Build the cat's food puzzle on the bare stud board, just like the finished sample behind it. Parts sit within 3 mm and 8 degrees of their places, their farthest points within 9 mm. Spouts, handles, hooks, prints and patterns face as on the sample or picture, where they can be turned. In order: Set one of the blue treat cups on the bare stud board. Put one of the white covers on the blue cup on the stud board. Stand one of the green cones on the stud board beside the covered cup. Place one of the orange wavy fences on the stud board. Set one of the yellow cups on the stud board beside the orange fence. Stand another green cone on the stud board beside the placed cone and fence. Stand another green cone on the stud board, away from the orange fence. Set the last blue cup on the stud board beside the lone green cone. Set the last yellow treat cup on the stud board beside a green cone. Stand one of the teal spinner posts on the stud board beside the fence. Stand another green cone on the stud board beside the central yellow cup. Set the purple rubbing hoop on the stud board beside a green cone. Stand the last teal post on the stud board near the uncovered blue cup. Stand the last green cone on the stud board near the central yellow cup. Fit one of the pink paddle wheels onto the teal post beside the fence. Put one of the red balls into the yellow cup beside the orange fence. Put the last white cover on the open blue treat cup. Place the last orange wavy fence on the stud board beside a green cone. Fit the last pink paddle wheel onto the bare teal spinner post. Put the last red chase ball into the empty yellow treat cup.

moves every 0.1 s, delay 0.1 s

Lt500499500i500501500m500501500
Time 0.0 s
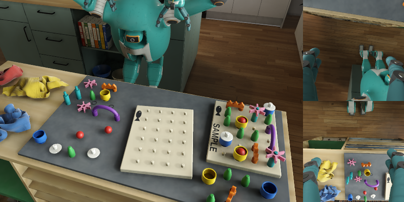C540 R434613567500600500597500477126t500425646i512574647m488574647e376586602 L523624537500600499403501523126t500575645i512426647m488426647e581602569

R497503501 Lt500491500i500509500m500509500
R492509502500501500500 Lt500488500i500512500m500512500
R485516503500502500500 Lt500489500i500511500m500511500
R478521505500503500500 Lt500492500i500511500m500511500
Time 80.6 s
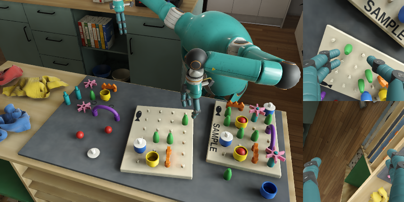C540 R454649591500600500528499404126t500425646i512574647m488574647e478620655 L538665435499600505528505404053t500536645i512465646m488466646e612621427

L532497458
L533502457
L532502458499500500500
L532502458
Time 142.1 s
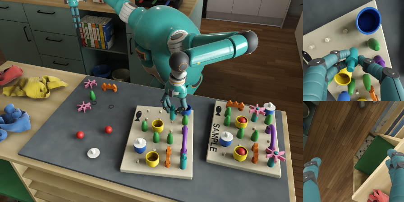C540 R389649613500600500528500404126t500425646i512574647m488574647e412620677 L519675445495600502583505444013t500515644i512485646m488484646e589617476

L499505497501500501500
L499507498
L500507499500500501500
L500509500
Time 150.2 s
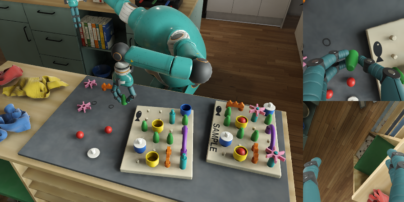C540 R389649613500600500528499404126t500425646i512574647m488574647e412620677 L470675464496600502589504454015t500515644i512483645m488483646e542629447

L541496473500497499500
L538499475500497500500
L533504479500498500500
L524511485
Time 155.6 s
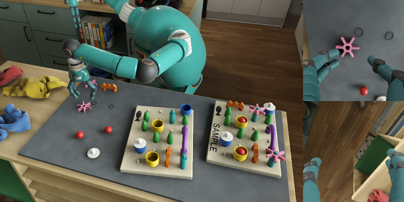C540 R389649613500600500528500404126t500425646i512574647m488574647e412620677 L420678475500600500597500475056t500537645i512464646m488464646e491636456

L499506500
L500502500
hold
hold
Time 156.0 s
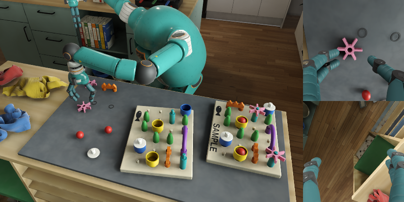C540 R389649613500600500528500404126t500425646i512574647m488574647e412620677 L420680475500600500597500475056t500537645i512464646m488464646e491636456

L500505500
L500511501
L500517501
L500520501
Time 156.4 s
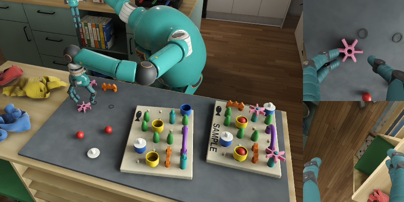C540 R389649613500600500528500404126t500425646i512574647m488574647e412620677 L420685475500600500597500475056t500537645i512464646m488464646e492639456

L500520501
L500516500499499500500t500496500i500504500m500504500
L500510500t500495500i500505500m500505500
L501506500500500500500t500495500i500505500
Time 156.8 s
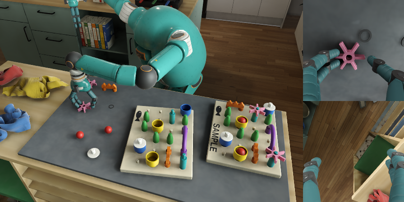C540 R389649613500600500528500404126t500425646i512574647m488574647e412620677 L420691476500600499597500475050t500534645i512467646m488467646e492642455

L501503500t500495500i500505500m500505500
L500501499t500495500i500505500m500505500
Lt500489498i500508499m500508499
Lt500479493i500516496m500515496
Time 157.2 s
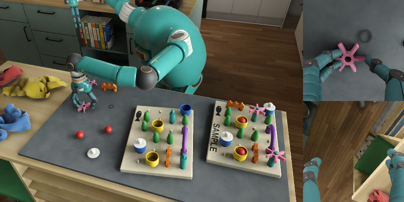C540 R389649613500600500528500404126t500425646i512574647m488574647e412620677 L420692475500600500597500475042t500530646i512471647m488471647e492642455

Lt500475490i500519494m500519494
Lt500480493i500516495m500515495
L500499500t500483495i500515496m500514496
L501493500t500485496i500514497m500513497
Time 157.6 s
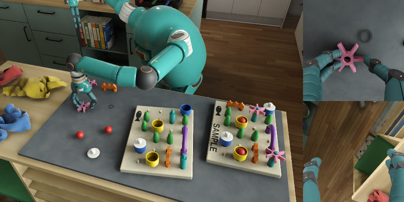C540 R389649613500600500528500404126t500425646i512574647m488574647e412620677 L420692475500600500597500475039t500528645i512471646m488471646e492642455

L503485498t500486496i500513497
L509478492500501500500m500512497e509486496
L517475486500502500500t500486497i500512498m500511498
L527478478500503500500t500487497
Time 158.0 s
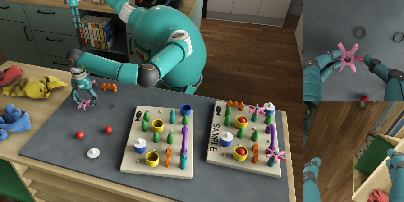C540 R388649613500600500528500404126t500425646i512574647m488574647e412620677 L424684472500600499597500474040t500528645i512471646m488472646e496638453

L535483471501504499500
L541487467501505499500t500487497i500511497m500510498
L542489465500505500500t500488497i500510497m500509498
L543491465500505500500t500489497i500509497m500508498e546492490
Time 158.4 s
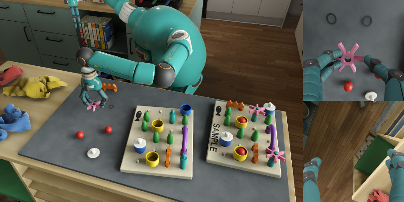C540 R389649613500600500528499404126t500425646i512574647m488574647e412620677 L438678460500600500595500468040t500529645i512472647m488472646e508635449

L543491465500505500500t500490497i500508498e545490494
L543490465500505499500
L543491465500504499500t500489497
L542490465500504500500t500488497i500509498m500509498
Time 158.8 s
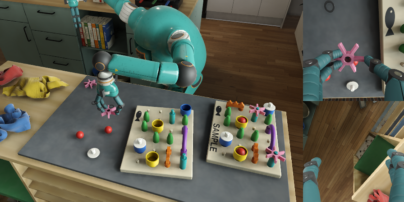C540 R389649613500600500528499404126t500425646i512574647m488574647e412620677 L459674443500600500592500461040t500529645i512472646m488472646e532631446

L543490465500505500500t500487497i500510498
L543490465500505500500
L543490465500505500500
L542490465500505499500t500488497
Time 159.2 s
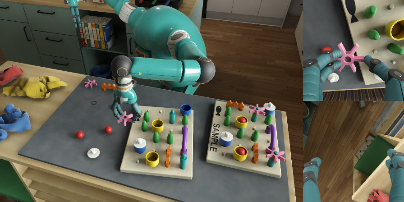C540 R389649613500600500528499404126t500425646i512574647m488574647e412620677 L477669428499600500589501454040t500529645i512472646m488472646e548628448

L543490465500505499500
L543491465500505500500
L543491465500505500500
L543490465499505500500
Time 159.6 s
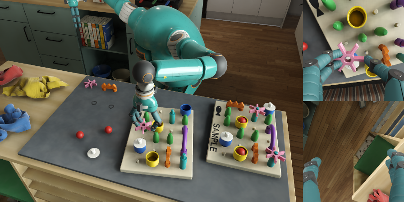C540 R389649613500600500528499404126t500425646i512574647m488574647e412620677 L496665413500600501585501448040t500529645i512472646m488472646e557626451

L543490465499505500500
L543490465500504499500
L541491466500504499500t500489497i500509498
L539495468499505500500m500508498
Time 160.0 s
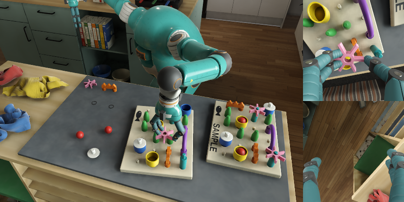C540 R389649613500600500528499404126t500425646i512574647m488574647e412620677 L512662399500600501582501443040t500529645i512472646m488472646e560625452

L535500472499505500500
L525507480
L515513488500502499500
L507513494
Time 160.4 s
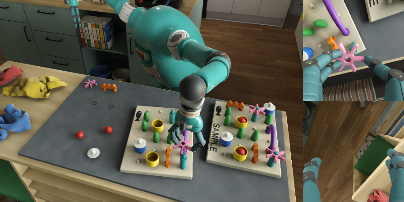C540 R389649613500600500528499404126t500425646i512574647m488574647e412620677 L525664388499600501578501438040t500529645i512472646m488472646e559626452

L502508498
L500504499
hold
L500500500
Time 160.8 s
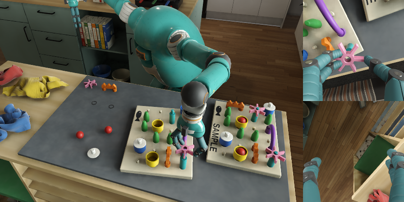C540 R389649613500600500528500404126t500425646i512574647m488574647e412620677 L526666387500600500578500438040t500529645i512472646m488472646e559626452

hold
L500500500
L498504498499498499500
L497507497498497498500
L498506498
L500503499
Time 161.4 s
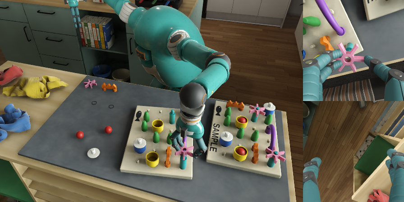C540 R389649613500600500528500404126t500425646i512574647m488574647e412620677 L525668387501600499580499440040t500529645i512472646m488472646e559627452

L500503500
L500506500
L500508500
L500508500
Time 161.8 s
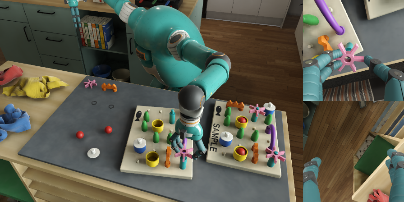C540 R389649613500600500528500404126t500425646i512574647m488574647e412620677 L525670386502600499580498440040t500529645i512472646m488472646e560627452

L500508500
L500508500
L500507500
L500505500
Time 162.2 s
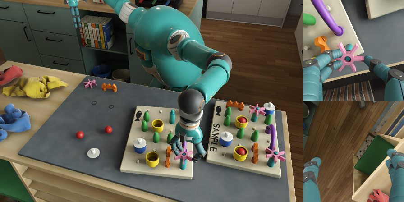C540 R389649613500600500528500404126t500425646i512574647m488574647e412620677 L525673386502600499580498440040t500529645i512472646m488472646e560627452

L500503500
hold
hold
hold
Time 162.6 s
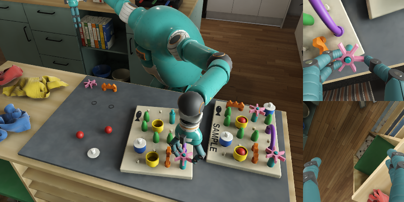C540 R389649613500600500528500404126t500425646i512574647m488574647e412620677 L525675386501600499580498440040t500529645i512472646m488472646e561627452

Lt500494499i500505499m500505499
Lt500501500i500501500m500501500
Lt500501500i500498500m500498500
Lt500502500i500497500m500497500
Lt500503500i500496500m500496500
Lt500505500i500495500m500495500
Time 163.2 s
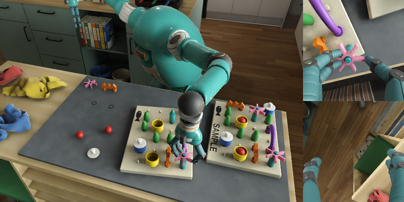C540 R389649613500600500528500404126t500425646i512574647m488574647e412620677 L525675386501600499580498440045t500531646i512469647m488469646e561627452

Lt500504500i500497500m500497500
Lt500502500
hold
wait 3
L499493500
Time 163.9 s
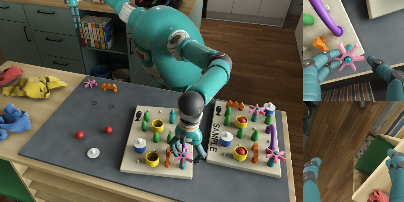C540 R389649613500600500528500404126t500425646i512574647m488574647e412620677 L525675386501600499580498440052t500535646i512466647m488466646e561627452

L496485501
L488481505
L478481509
L466487514501500500500
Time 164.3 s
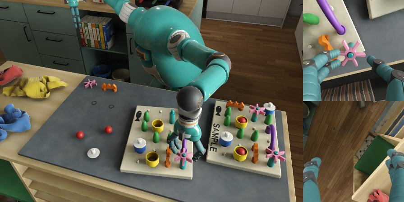C540 R389649613500600500528500404126t500425646i512574647m488574647e412620677 L522668388501600499580498440052t500535646i512466647m488466646e558627451

L457494517501499501500
L452500519
L451503520
L450504521
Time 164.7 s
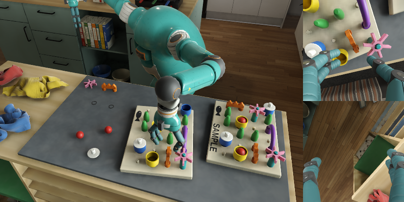C540 R389649613500600500528500404126t500425646i512574647m488574647e412620677 L506666394501600499580499441052t500535646i512466647m488466646e553628449

L450504520501499501500
L450504520e472506495
L450504520e469503496
L450504520500499500500
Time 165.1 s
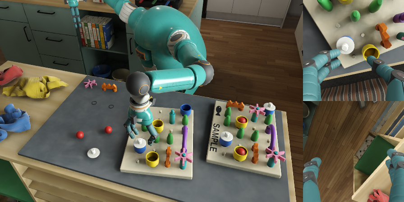C540 R389649613500600500528500404126t500425646i512574647m488574647e412620677 L482668404500600500581500441052t500535646i512466647m488466646e538632446

L450504520
L451503520500499501500
L451503520
L451504520
